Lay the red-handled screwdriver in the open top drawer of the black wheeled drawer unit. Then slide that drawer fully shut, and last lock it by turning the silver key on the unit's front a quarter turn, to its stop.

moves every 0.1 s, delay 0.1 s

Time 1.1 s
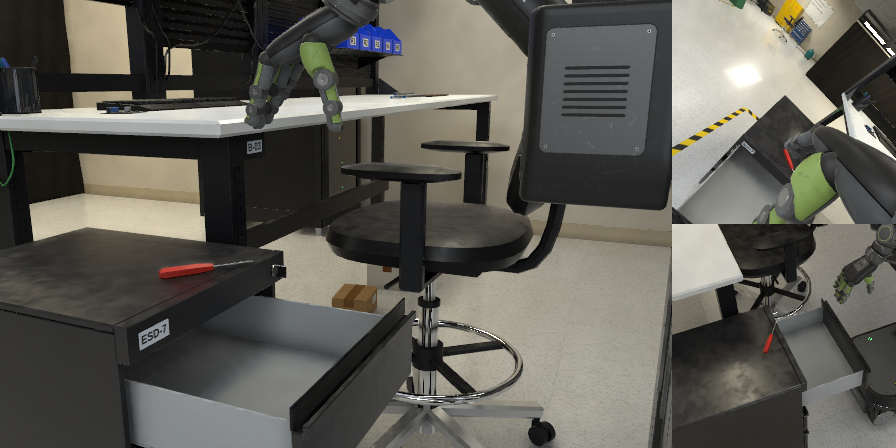C513 R489510427500600500409500542083t516498613i525600610m507602614r489602610l471598591e549451485

hold
Ri499500500m500499500
Ri497500500m499483499r499492502l500498501
Ri495500500m499459487r498467499l501481506
Ri494500499m500452466r499447480l502457498
Ri495500499m500468462r500455457l503450477
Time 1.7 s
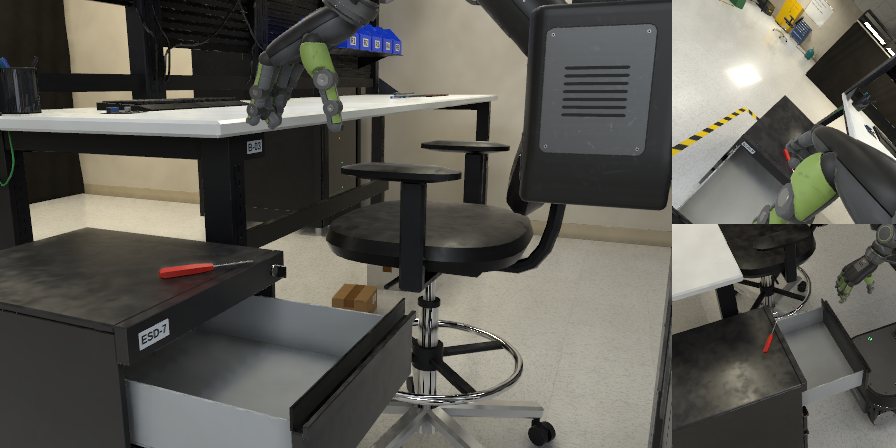C513 R489510427500600500409500542077t516498613i522600610m506583613r488590612l471593593e549451485

Rm501487470r501478456l503467463
Rl501488469
Rm500499494r500501490
Rr500500497l500500495
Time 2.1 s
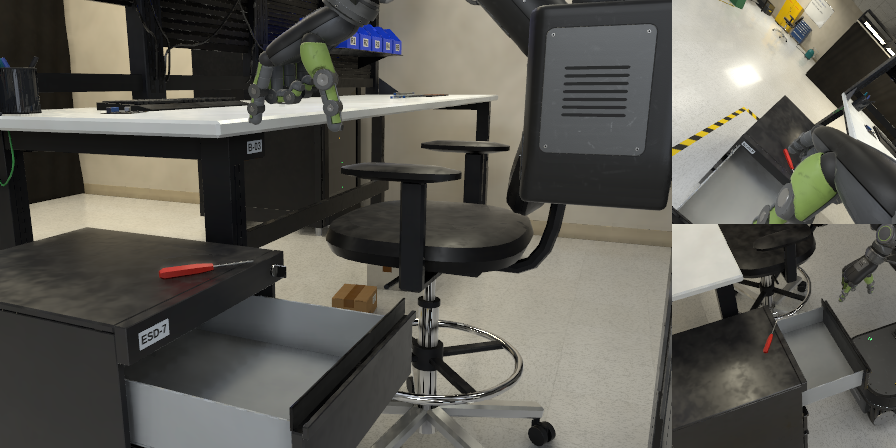C513 R489510427500600500409500542061t516498613i518600609m506550573r488546567l474544563e549451485

hold
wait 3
R493506506500502499500t500505500i499492500
R484513514500505499500t500509498i501484491
R474522524500508498500t500512494i502483489
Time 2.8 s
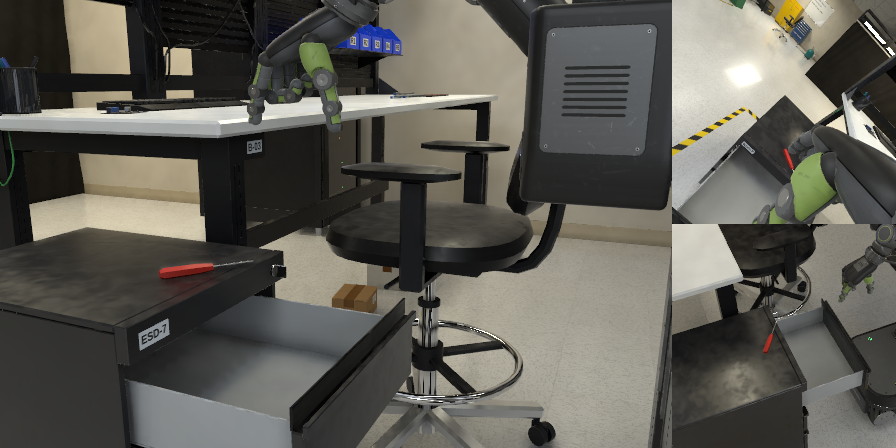C513 R488511427501600500410501543059t516499613i517598609m506550571r488546564l474544558e549452485

R468528530500509498500t501512489i502489490
R466532534500510498500t502513486i501491495
R465533535500511498500t502511489i501491499
R466533536501511499500t501510494i501495500
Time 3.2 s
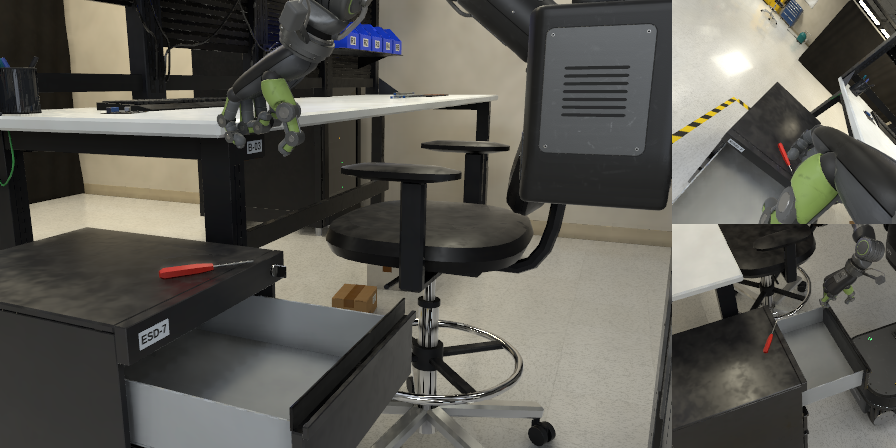C513 R476521439504600499416504554034t517515604i519579598m506550571r488546564l474544558e544457487

R467533535501511500500t500509498i500496500
R469534535500511500500t500502499i500496499r500500499
R470536536500511501500t501508497i502489496m500500498r500500498l500500498
R471537537501511502500t500501500i500499500m501500500r500500499l501500500
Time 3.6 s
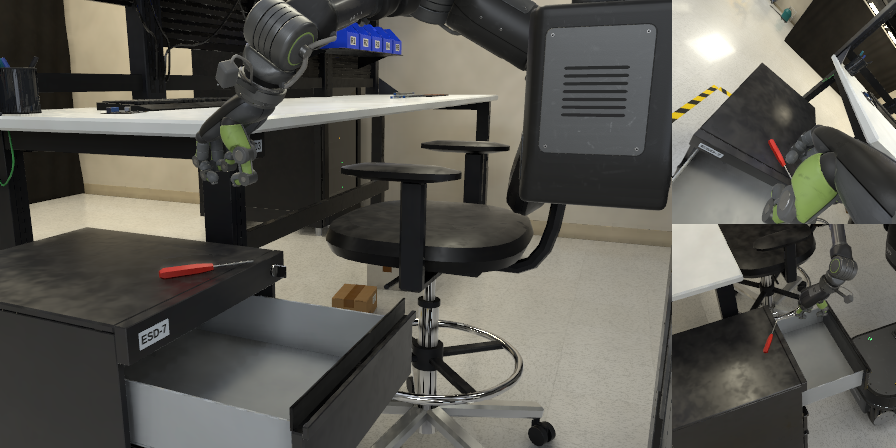C513 R463535453506600499425505566020t518525598i520573598m506550571r488546564l474544558e537466487

R473537536501511503500t500502500i500503501
R474537536500511503500m500500501r500500501l500500501
R475537537500511504500t500501500
R477536535501511505500
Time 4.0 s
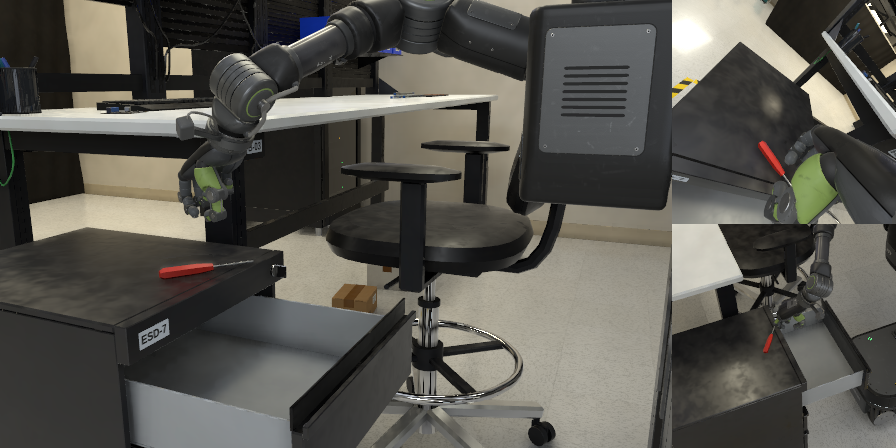C513 R451550468504600499436504577017t519528597i520572598m507550571r488546563l475544558e532477487

R481533532501510505500
R486526524501508504500
R492517517501505503500
R496508508
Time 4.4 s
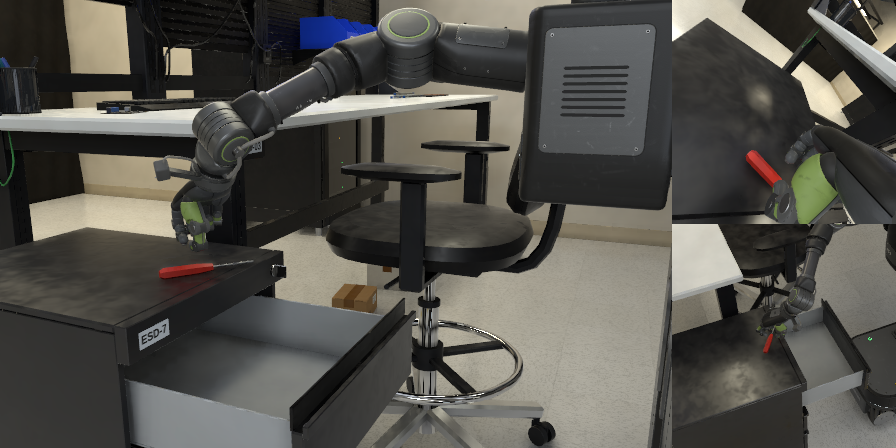C513 R443564481499600499447500585016t519529597i520572598m506550571r488546564l474544558e528489485

R499502503500501502500
hold
hold
hold
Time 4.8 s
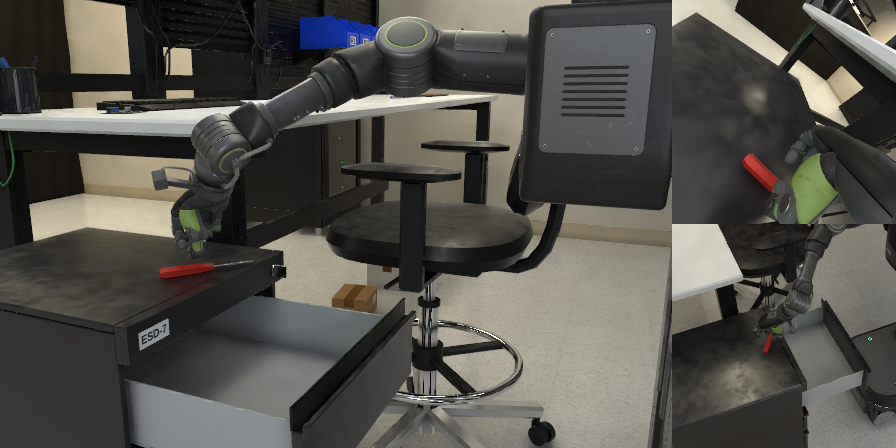C513 R442566484497600499449499586016t519529597i520572598m506550571r488546564l474544558e528491485

hold
R501498499
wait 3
R499505497
R498512496
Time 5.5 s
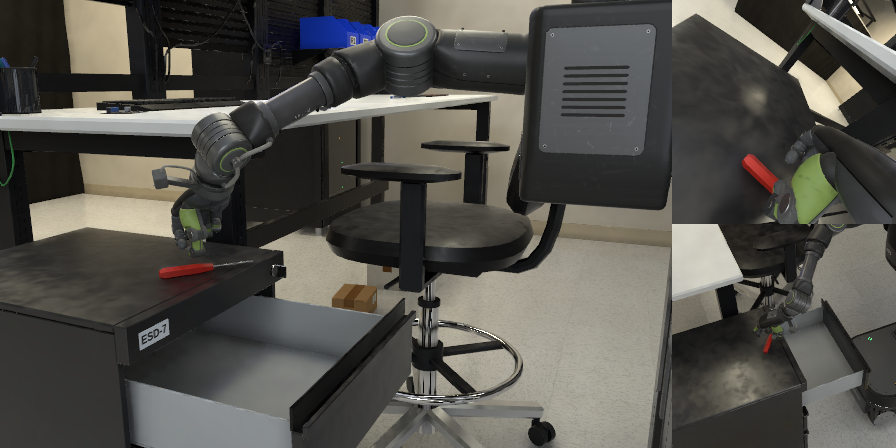C513 R442566484497600499449499586016t519529597i520572598m506550571r488546564l474544558e528490485

R498516496
R499515498
R500512499
R501510500
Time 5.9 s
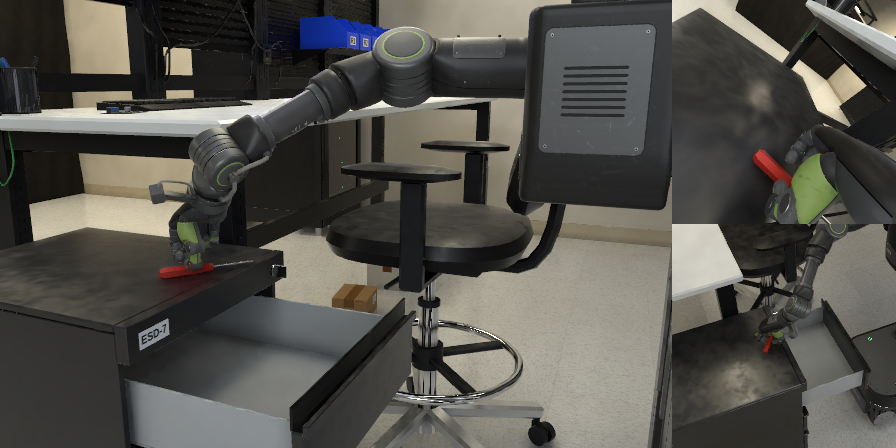C513 R441572482497600499449499586016t519529597i520572598m506550571r488546564l474544558e527495482

hold
hold
R500499499
Rt500503500i500497500
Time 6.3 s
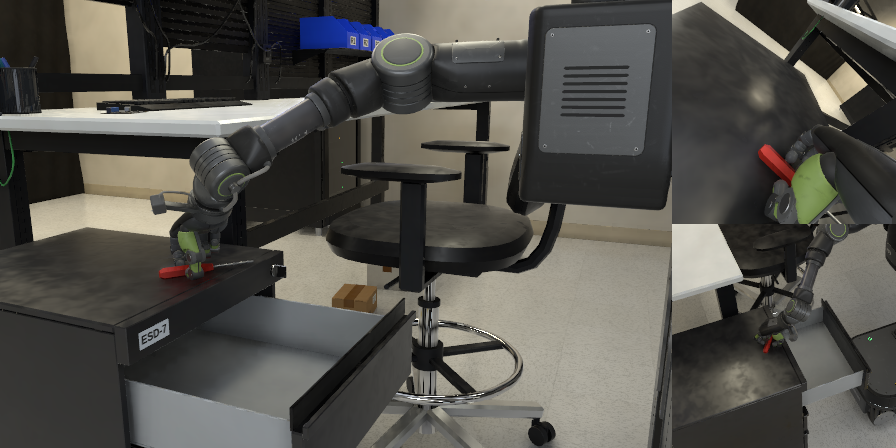C513 R442574483497600499449499586016t519529597i520572598m506550571r488546564l474544558e526497482

Rt500505500i500495499
hold
Ri501495499
Ri501495500
Rt500501500
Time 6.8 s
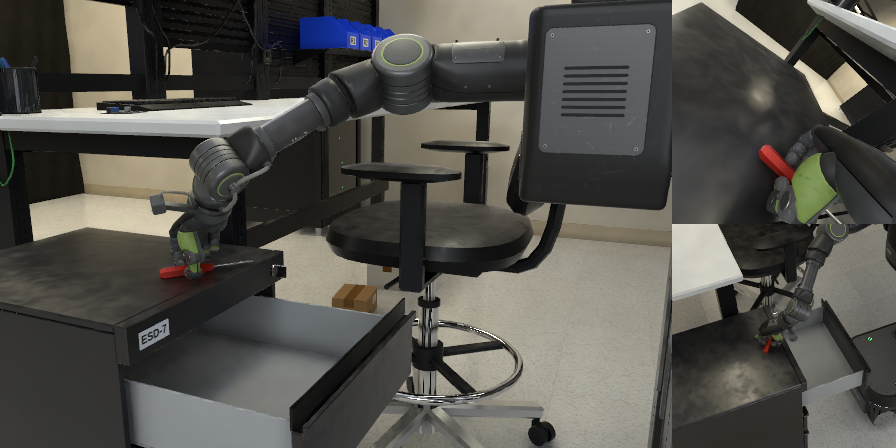C513 R441575482497600499449499586010t519533597i521568597m506550571r488546564l474544558e526497482

Rt499502500i500495499
Rt500498500i500499500
Rt500501498i500498498m500500499r500500499l500500499
Rt501504497i501497498m500500497r500500497l501500498
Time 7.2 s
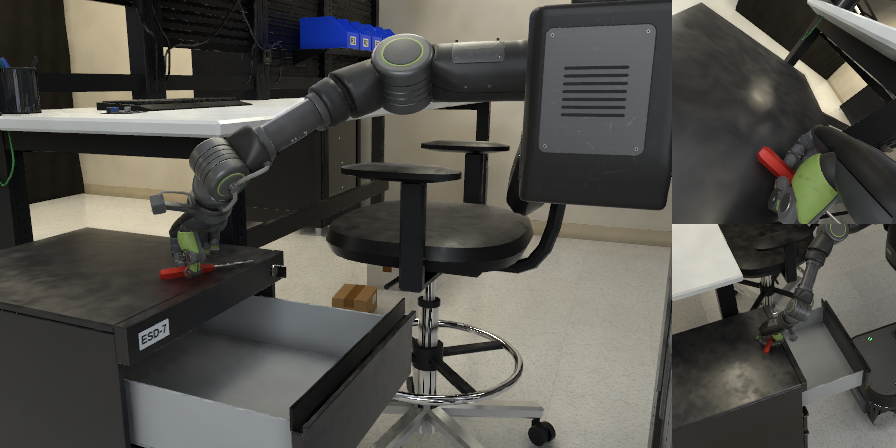C513 R441574482497600499449499586007t518534598i521564597m506550571r488546564l474544558e526497482

hold
R501498499i501496499m500500497l501500498
R501497499m500500497r500500498l500500498
R501495500t500504499r500500498l500500498
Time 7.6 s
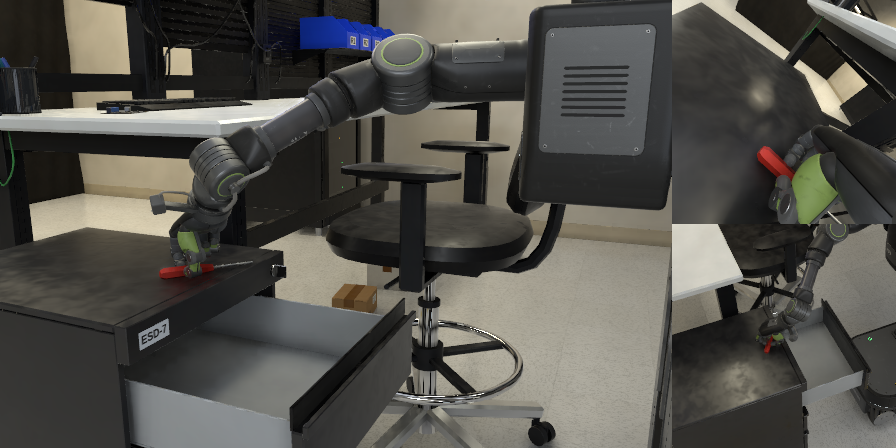C513 R441574482497600499449499586006t519535596i522563596m506550568r488546561l475544556e526497482

R502493500i500496498m500500497r500500498l500500498
R502490499r500500498l500500498
R502486499
R502484499500501499500i501495498m500500498r500500498l500500498
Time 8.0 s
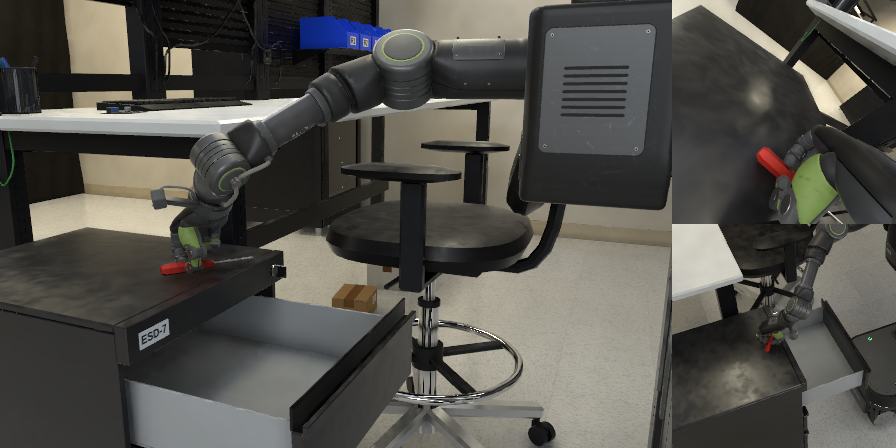C513 R442573482497600499449499586006t518535596i521563597m506550565r488546559l475544554e527495483

R503484500
R502489499
Rt501504499m500500498r500501498l500501499
hold
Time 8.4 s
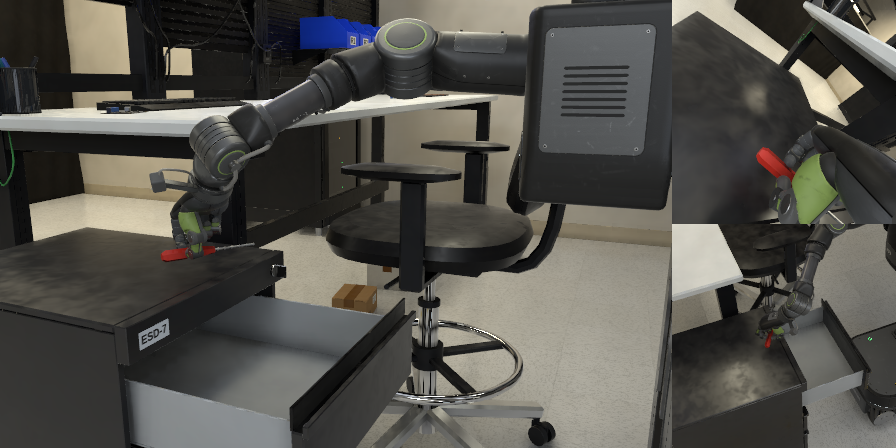C513 R442567482497600499450499586006t518535597i521563597m506550563r488546557l474544552e527491484

hold
R510499495500501499500
R522500490500502498500
R536501484500504497500
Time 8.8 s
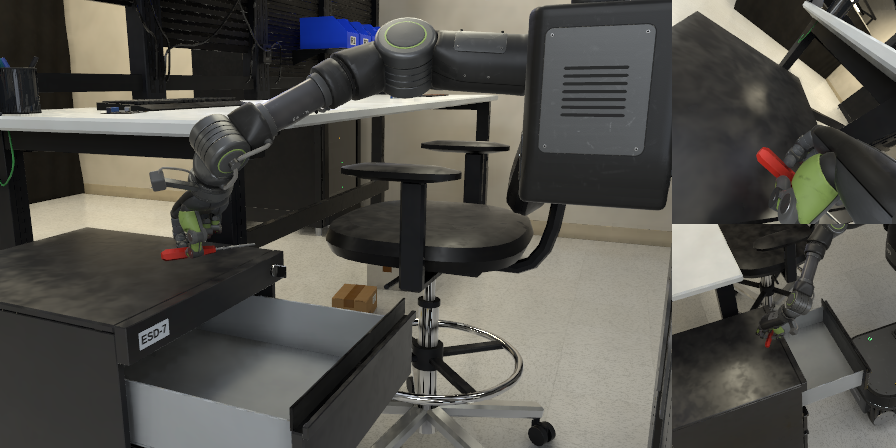C513 R444567482498600499450500587006t519535597i522563597m506550561r488547555l474545551e527490484

R545504481500505496500
R550510481500506496500
R550517483500506497500
R546528488500507498500
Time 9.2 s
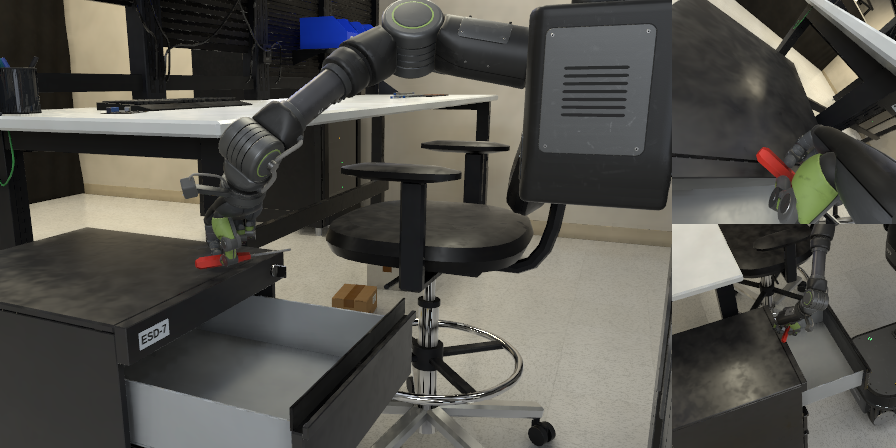C513 R460569475502600499455501589006t519535597i522563597m506550561r488547555l474545551e530483488

R540538492500507499500
R533546496500508500500
R528550499500508501500
R523551501500508502500
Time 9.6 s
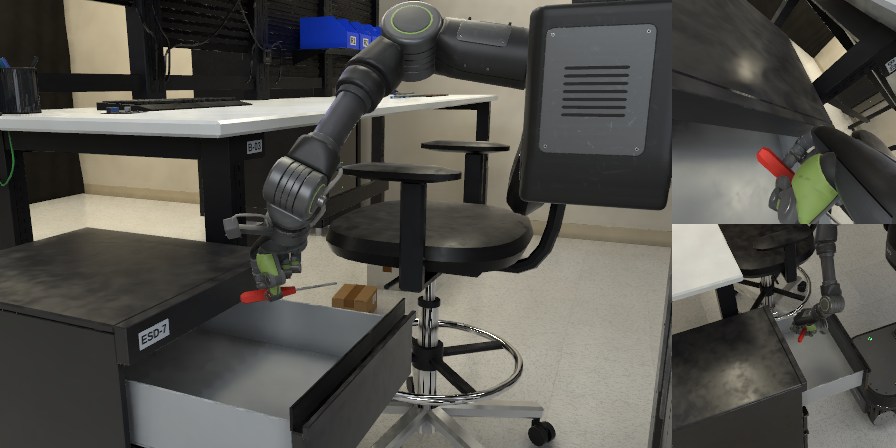C513 R475580471503600499463502593006t519535597i522563597m506550561r488547555l474545551e529486488

R520551502501507503500
R516550502501506504500
R512547501501505503500
R507537500501503502500
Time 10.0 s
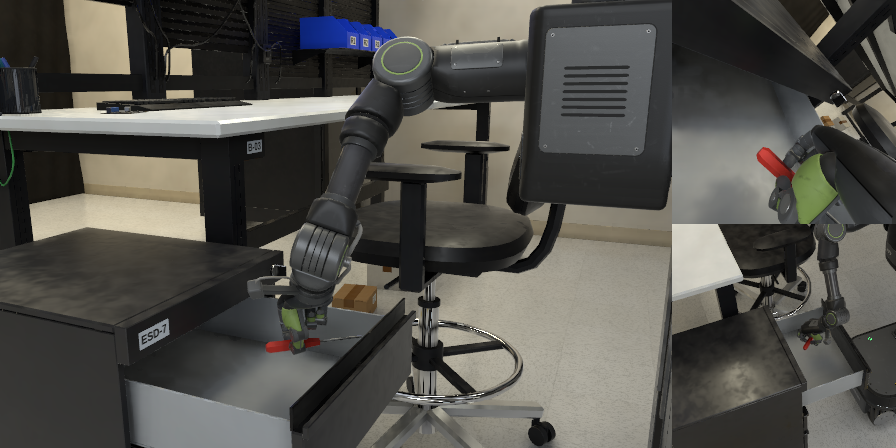C513 R484601472500600500473500596006t519535597i522563597m506550561r488547555l474545551e527500485

R504528500
R501518500
R500513500t501503499i501497498r500501500l500501500
Rt500501499i500499499r500501500l500501500
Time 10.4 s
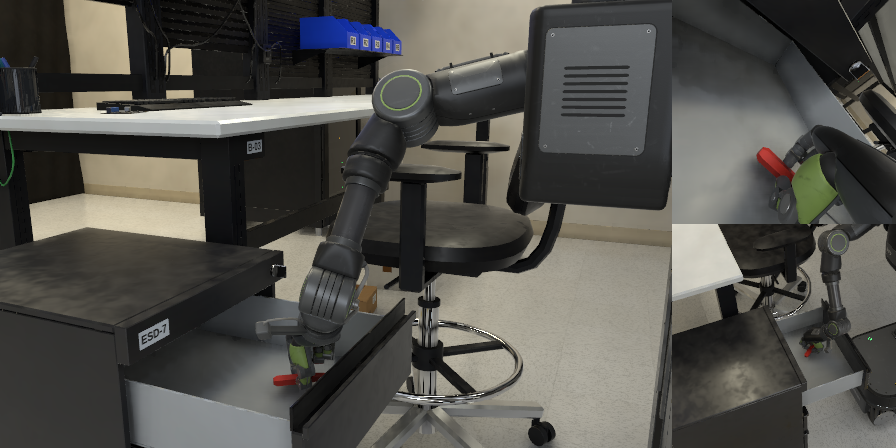C513 R486617472497600501477499597006t519535597i522563597m506550561r488547555l474545551e527510481

R500502499t500499500i500501500r500499500l500499500
Rt500498500r500499500l500499500
Rt500498501i500502501
Rt500497500i500502500
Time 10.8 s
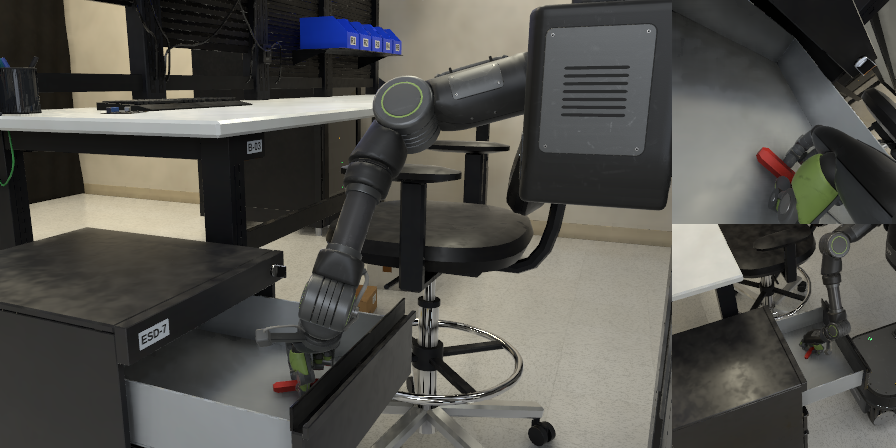C513 R486618472497600501477499597007t519533597i522564597m506550561r488547556l474544551e528512480

Rt500495500i499507501m500500502r500500501l500500501
Rt500496500m500500505r500498502l500500503
Rt500499500i499505500m500499506r500499505l500501504
Rm500499506r500500504l500499504
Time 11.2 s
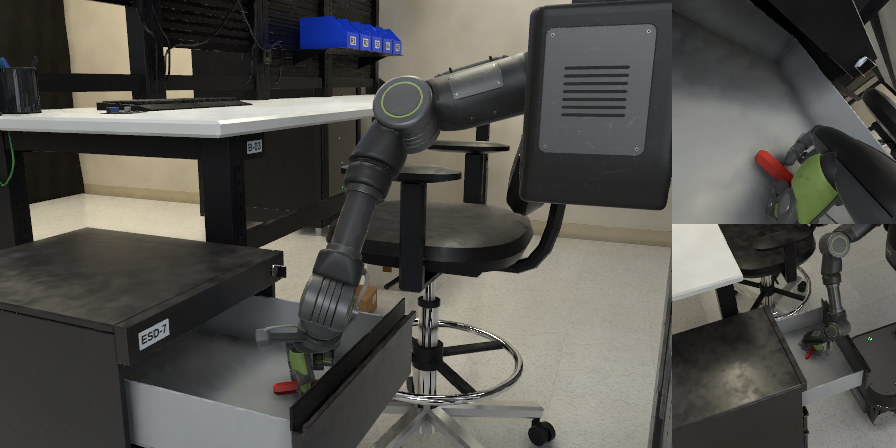C513 R486618472497600501477499597015t519529597i521569598m506550563r488546557l474544552e528512480

Rm500500505r500500503l500500502
Rr500501504l500499503
Rm500501502
Rl500500502
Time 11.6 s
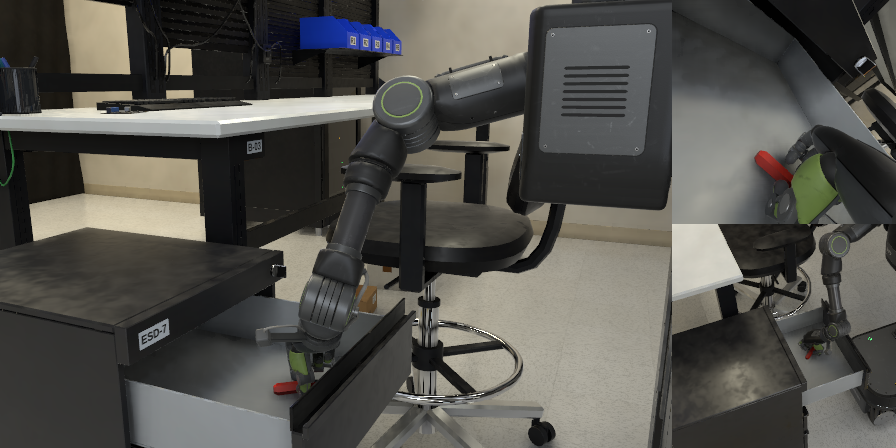C513 R486618472497600501477499597015t519529597i520571598m506550569r488546561l474544556e528512480

Rr500500501
hold
R500493500
R500482500
R504468497500502501500
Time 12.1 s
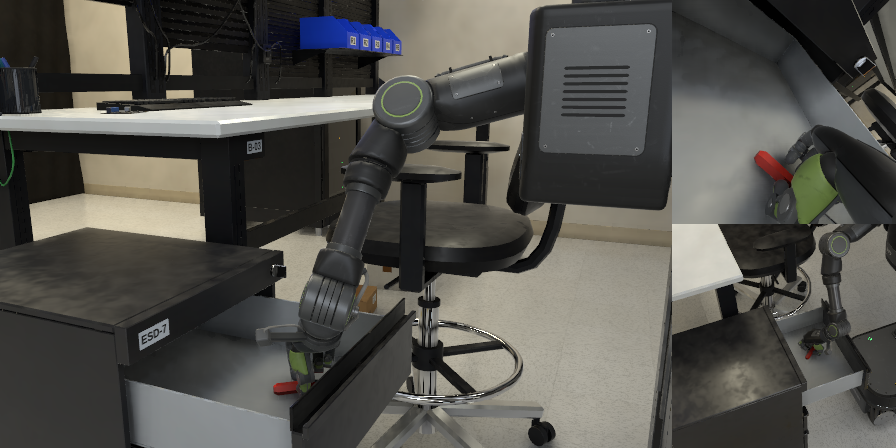C513 R486618472497600501477499597015t519529597i520571598m506550570r488546564l474544558e528511480

R513456491502507503500
R522451485504512504500
R529451480505515505500
R535456479505517506500t500503500i500498500
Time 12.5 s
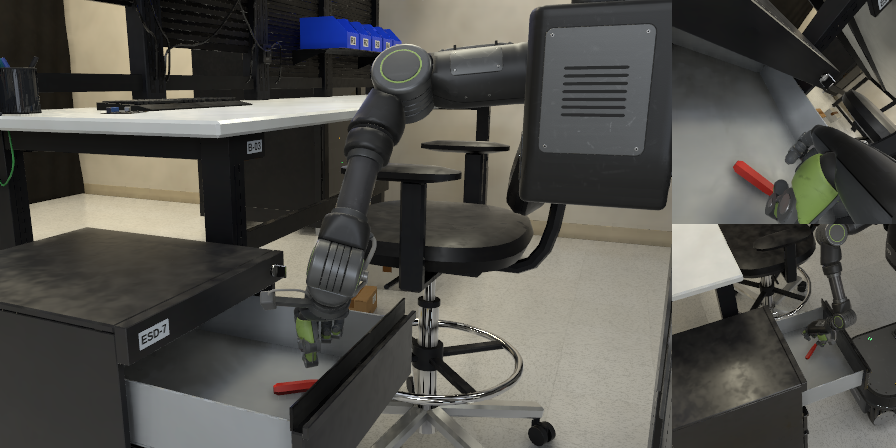C513 R490602469494600503485496599015t519529597i520571598m506550570r488546564l474544558e527499483

R540461478505518507500t501506498i501494498m500500499r500500499
R544469478504518508500t500502500i500498500m500500501r500500499
R546479478504519509500t500503499i500496499m500499500
R545491481504519510500t501511495i502490496m500500498r500500498l500500499e497503485
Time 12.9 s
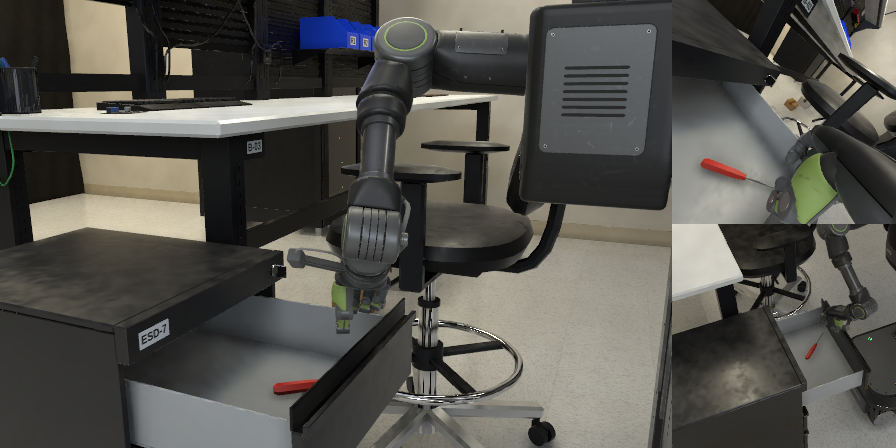C513 R505586461485598512509490599009t519533596i521568597m506550570r488546563l474544558e527491481

R541503485503518510500t500500501i500499500m500500501r500500501l500500501
R532514491503516512500t501504498i501496498m500500499r500500499l500500499
R523524497502514514500t499495503i499505502m500500502r500500501l500500501
R515529502502511516500r500500501e500534495
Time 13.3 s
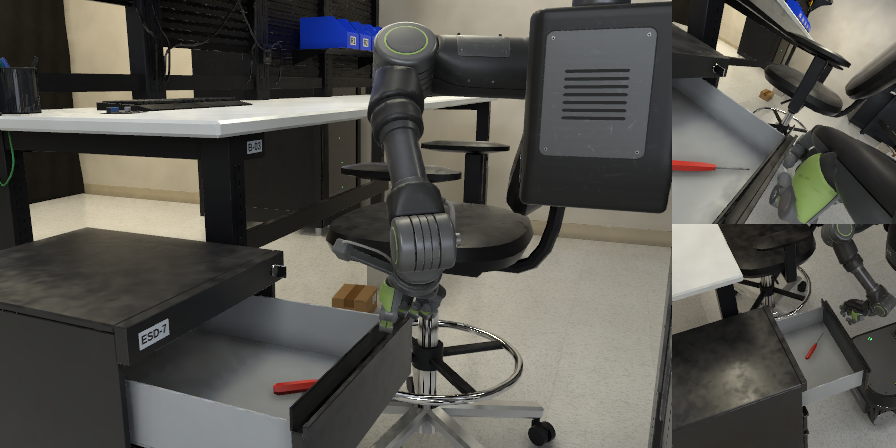C513 R521586455474594521535489593003t519537596i522564596m506550570r488546563l474544558e525495475

R508530507502507518500t499496502i499504502m500500501e503540502
R506528510502504520500e505537502
R504524510502501520500e506532501
R503519509501499518500e506526501
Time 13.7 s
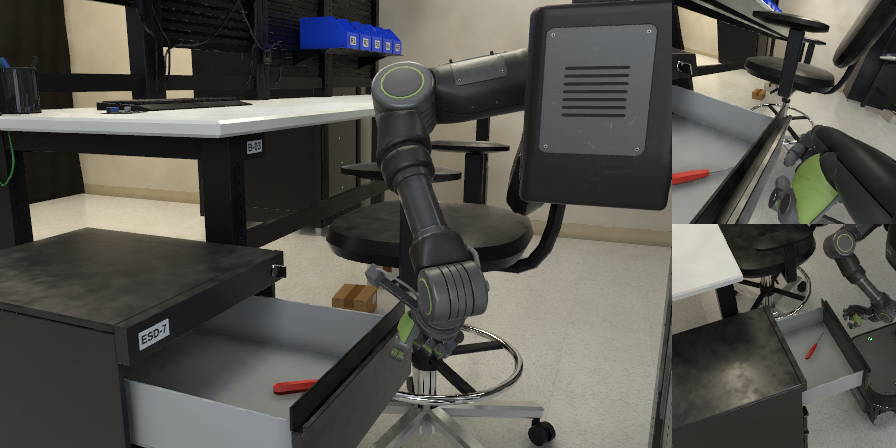C513 R525597458455585528547496588008t519534597i521567597m506550571r488546564l474544558e526509473

R503513507501498515500e505518499
R502508504500498511500
R501503501
hold
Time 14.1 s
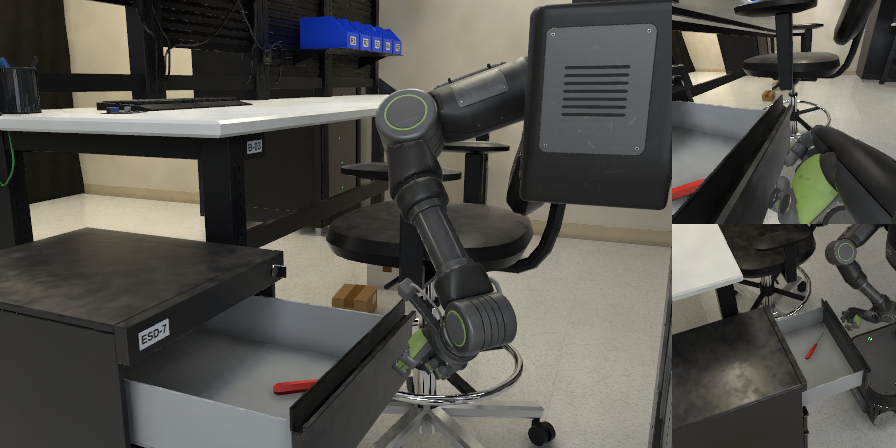C513 R525603460437572528545505589008t518534597i521567597m506550571r488546564l474544558e528517473

hold
hold
R500500500
hold
R500500501
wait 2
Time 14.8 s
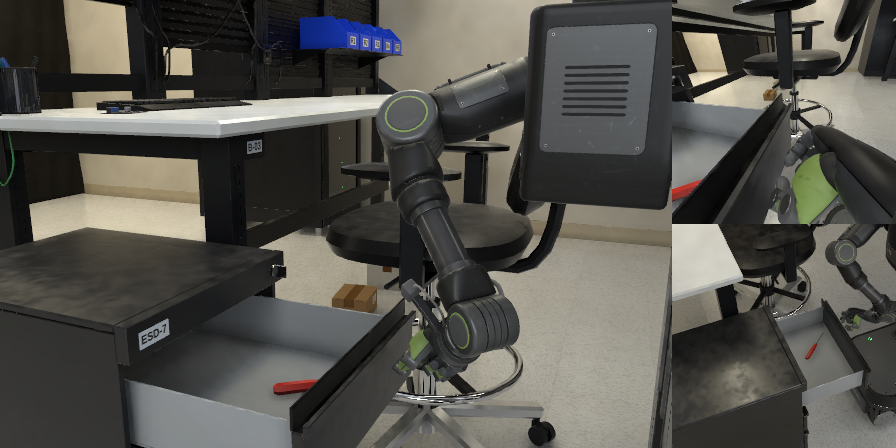C513 R525603461436572528545506589008t518534597i521567597m506550571r488546564l474544558e528517473

hold
R493500503501499503500
R487501507501498506500
R482501510501498509500e501502505
R480501511501498510500e502504509
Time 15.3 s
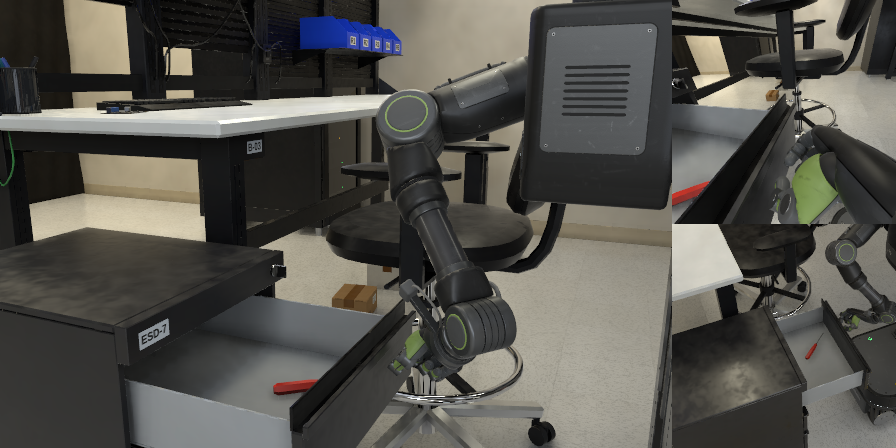C513 R523604462433569527544507590008t518534597i521567597m506550571r488546564l474544558e528517473

R476501513501497511500e502504509
R469501517501496513500
R461501521501496514500i500501501
R454500523501497514500
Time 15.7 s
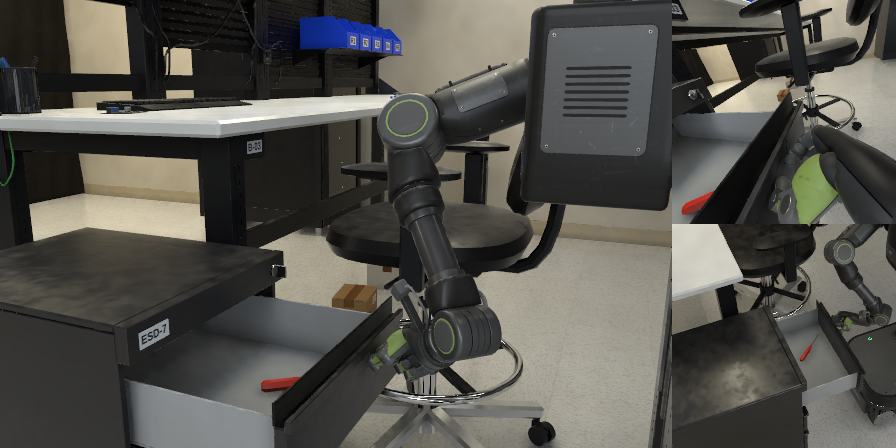C513 R513604467422558525539512591008t518534597i521566596m506550571r488546564l474544558e529518476

R450500524501498513500i499503502
R449500523501499512500e503503510
R449500524501499511500i499504502e504506510
R450500524500498509500
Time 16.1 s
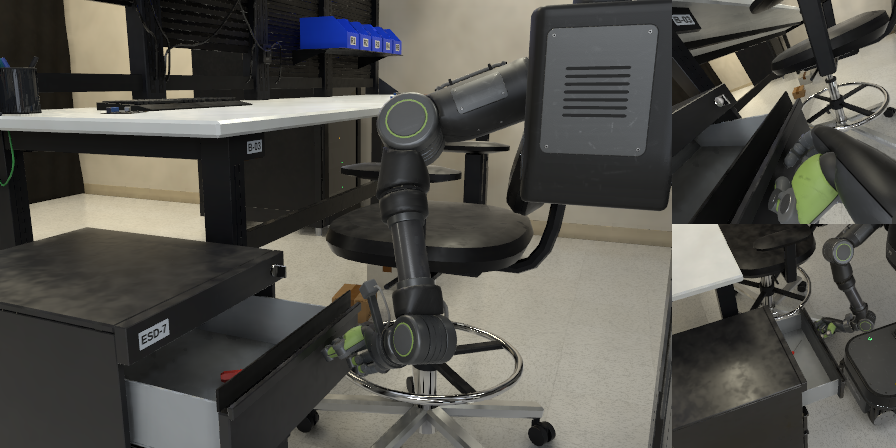C513 R495604476412542524534517593008t518533597i521566596m506550571r488546564l474544558e529518477

R452500523500498507500i499504502
R455500520500498506500
R463500517500498505500i499504502
R472500513500498503500i499504502
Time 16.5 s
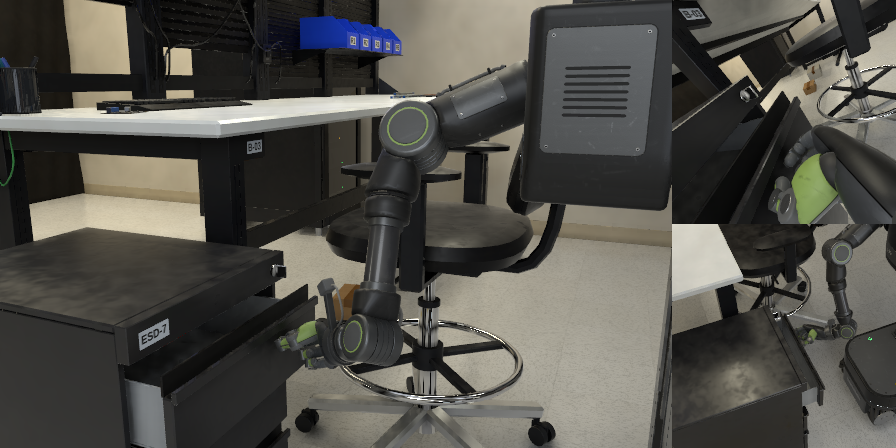C513 R476604485408532523530520593008t518533597i521567597m506550571r488546564l474544558e530521479

R480499509499498502500i499504502
R485499507499499502500
R489499506
R490500505500499501500
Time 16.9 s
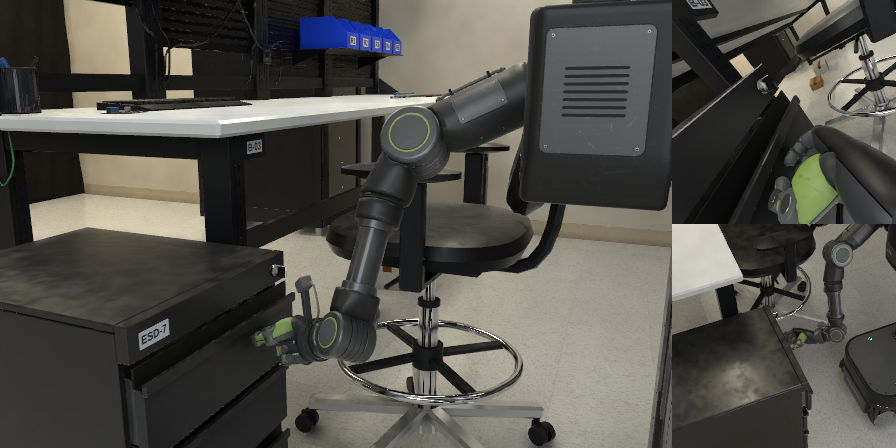C513 R467604489406528521527522594009t518533597i521568598m506550571r488546564l474544558e531522478

R491499504500499501500i500502501
R493499503
R496500501i500499499
R497499500i500498500
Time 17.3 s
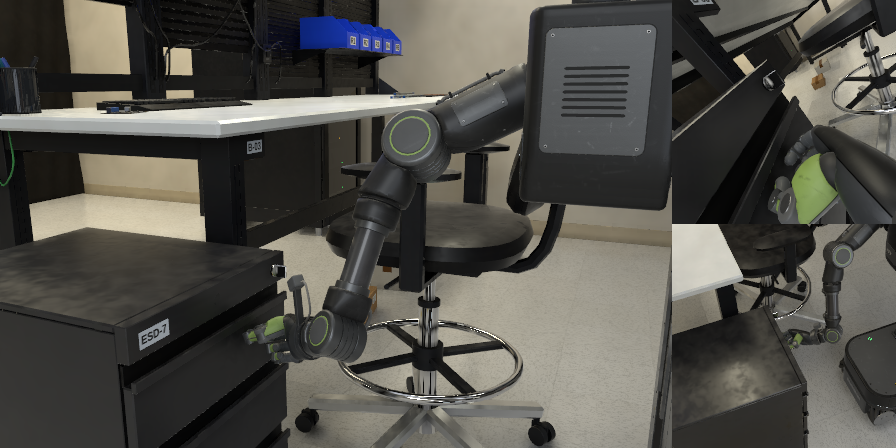C513 R464604490406527520527522594010t518533597i520570598m506550571r488546564l474544558e531523478

hold
hold
R504493504503501502500
R512487509506503504500i500499500
R523479514509506506500
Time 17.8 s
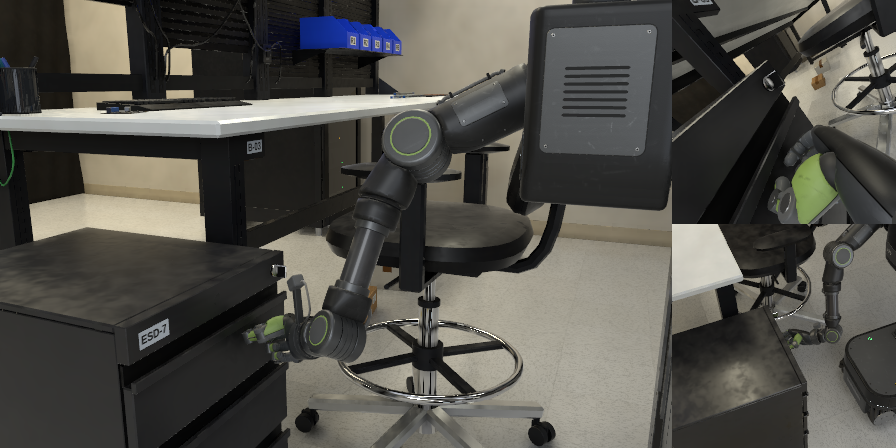C513 R464603491406526521527522594009t518533597i521568598m506550571r488546564l474544558e531523478

R531472518512508507500
R534468521514509508500
R532468523514509508500
R523470524513508508500
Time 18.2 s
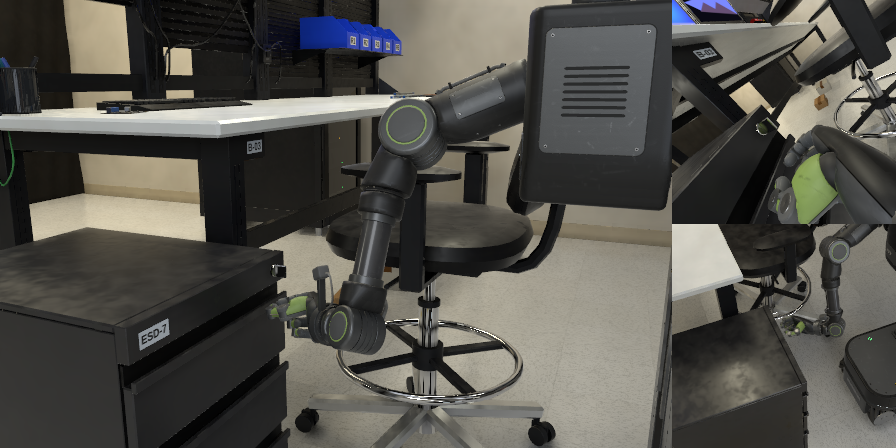C513 R475592498407514533534510593009t518534597i521568597m506550571r488546564l474544558e530519482

R511474523511507507500
R497485517
R488494511
R486499506
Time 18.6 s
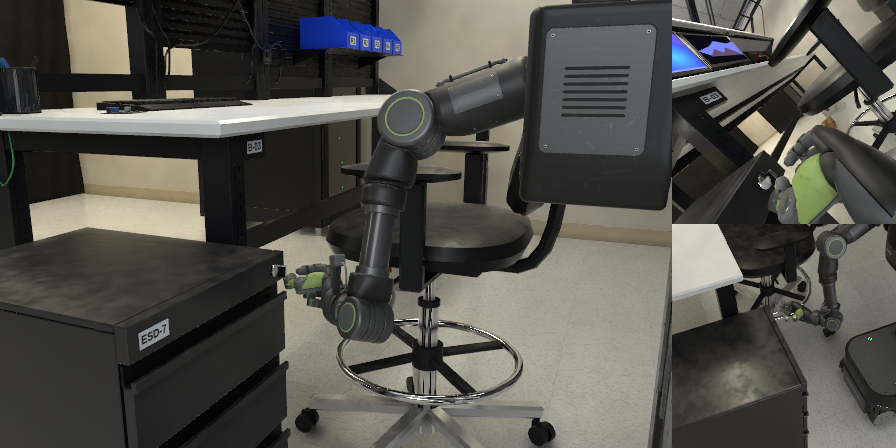C513 R480582507409501542542500591009t518534597i521568597m506550571r488546564l474544558e530516486

R488500503
R493500501
hold
hold
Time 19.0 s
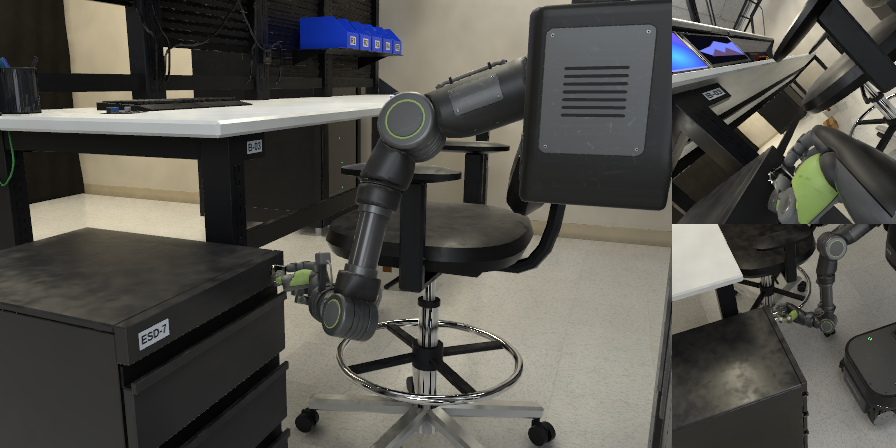C513 R475582510409500542542500591009t518534597i521568597m506550571r488546564l474544558e530517485

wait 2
Rt500502500i500497499
Rt500504500i501495499
hold
Ri501495499
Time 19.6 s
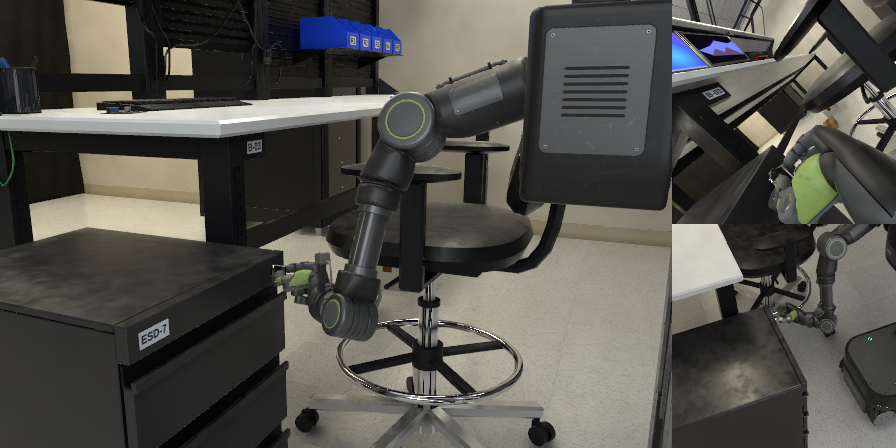C513 R476582510409500542542500591005t518536597i521564597m506550571r488546564l474544558e530517485

Ri501496499
Rt500501500i500496499
Rt500503500i500496499
Rt500504500i500496499
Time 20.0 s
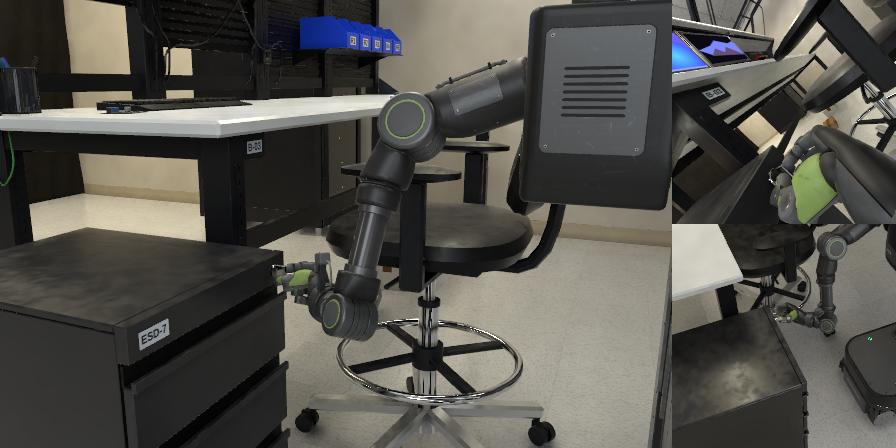C513 R476582510409500542542500591001t518538597i522559596m506550571r488546564l474544558e530517485

Rt500505500
Rt500505500i500501500
Rt501504497i501496498m500500499r500500499l500500499
Rt502509493i502492495m500500497r500500497l501500498
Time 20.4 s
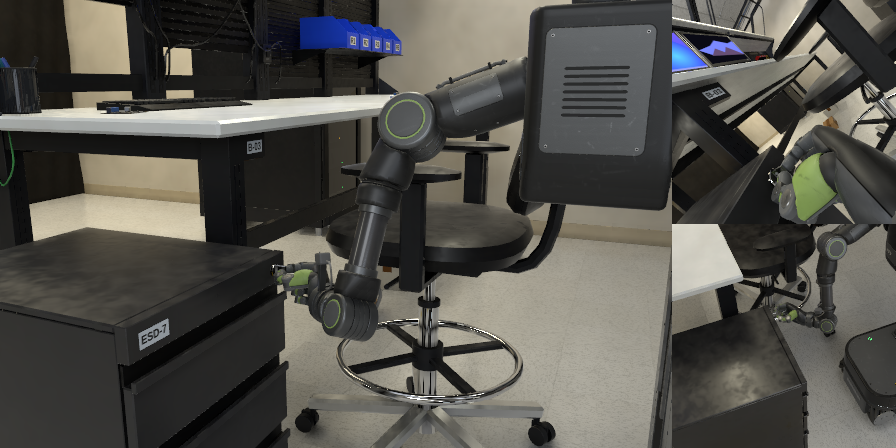C513 R476582509409500542542500591000t518541598i522559596m506550571r488546564l474544558e530517485

R500499500499500501500t503512490i503488492
R500499499492500504500m500500497l501500498
R500500499482500508500t503513491m500500497r500500498l501500498
R500500498472500513500r500500498
R499500497465500516500m500500497r500500498l500500498
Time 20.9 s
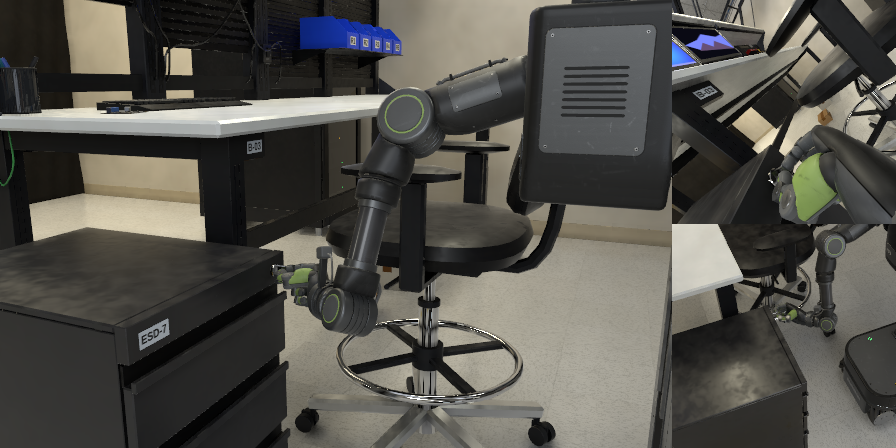C513 R475582510409500542542513590000t518541597i522558595m506550567r488546561l475544556e530514487

R499499497460500518500
R499499497457499520500m500500498r500500498l500500498
R499498497456499521500m500500498r500500498l500500498
R499498497457500520500
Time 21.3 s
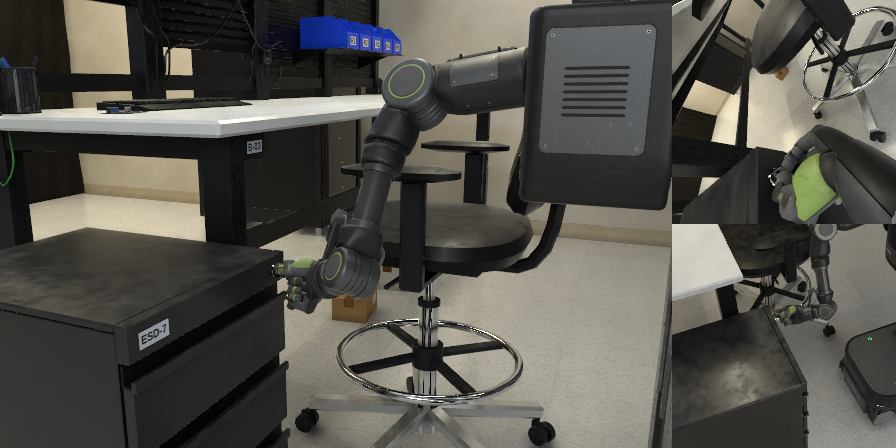C513 R475582509409500542532566568000t518542597i522558595m507550564r488546558l475544554e534504500

R499497497458500519500
R499497497459500519500m500500498r500501498l500501499
R499497497463499518500
R500496497467499516500
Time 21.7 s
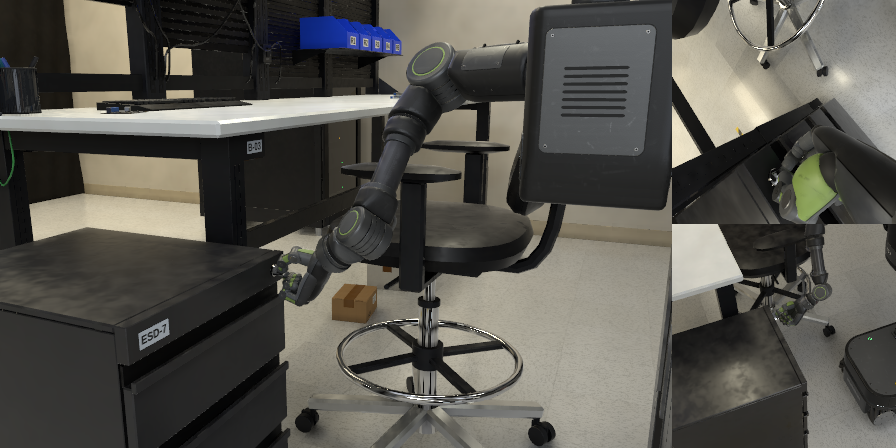C513 R475582509410500543508598517000t518542597i522558595m507550562r488546557l475544552e547498516

R500496497472499513500
R500497498478500510500
R500497498487500506500
hold
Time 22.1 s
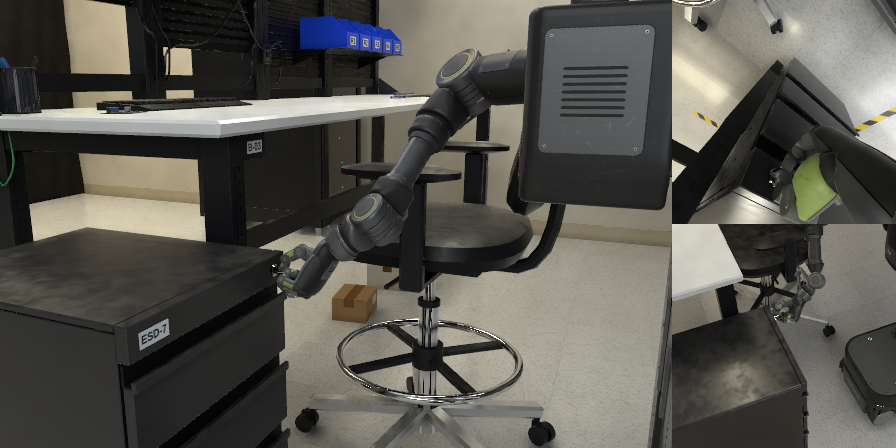C513 R475582509409500542489596476000t518542597i522558596m507550561r488547555l475545551e561500524

hold
hold
R500497497t502507496i501494497
R501497496t500500499i500499500
R503497495t500499500i500501500
